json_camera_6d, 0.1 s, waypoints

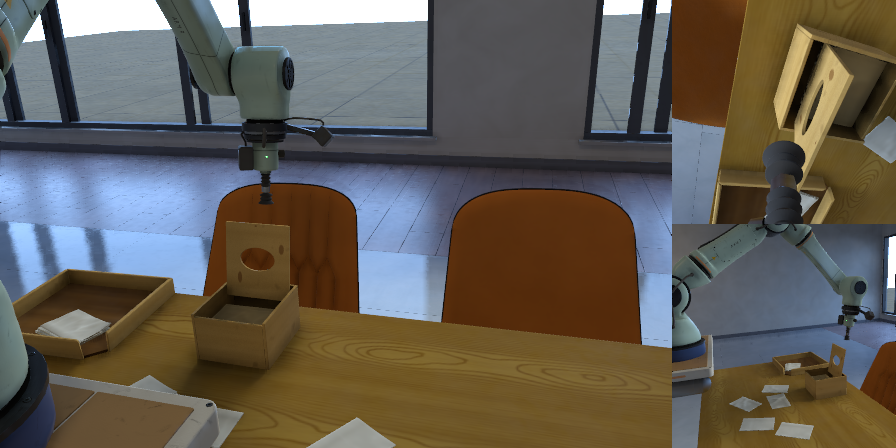R -110 -33 971, -1 97 23, 20 22 -95, 40. Camera 506, -5 -93 -35
{"arm": {"position": [-0.110, -0.033, 0.971], "rotation": [0.979, -0.038, 0.199, 0.203, 0.223, -0.954], "gripper": 0.040}}

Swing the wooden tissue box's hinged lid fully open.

{"arm": {"position": [-0.114, -0.059, 0.938], "rotation": [0.976, -0.140, 0.165, 0.209, 0.404, -0.891], "gripper": 0.040}}
